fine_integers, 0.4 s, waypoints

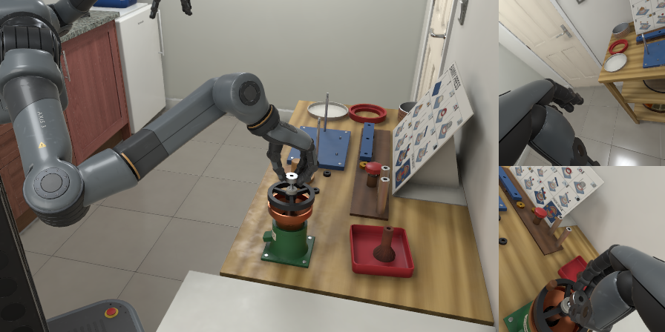R 491 -479 201, 2 0 -100, 96 -29 2, 17, tips 17 30 123, 25 63 124, 6 65 125, -14 59 121. L 525 303 375, 0 0 -100, -100 0 0, 96, tips 17 13 122, 29 -106 123, 6 -107 125, -18 -107 121. Camera 27 -1182 705, 40 77 -50, 88 -47 -1
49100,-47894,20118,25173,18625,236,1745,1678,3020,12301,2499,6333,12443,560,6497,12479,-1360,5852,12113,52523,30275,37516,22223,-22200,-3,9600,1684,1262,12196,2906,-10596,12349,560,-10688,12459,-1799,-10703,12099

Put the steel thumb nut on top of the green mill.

49120,-47938,19653,25175,18622,233,276,1882,4528,11821,2402,5409,12155,560,5887,12263,-1390,5883,12116,52531,30272,37513,22222,-22199,-3,9600,1683,1262,12196,2906,-10596,12349,560,-10688,12460,-1799,-10703,12099
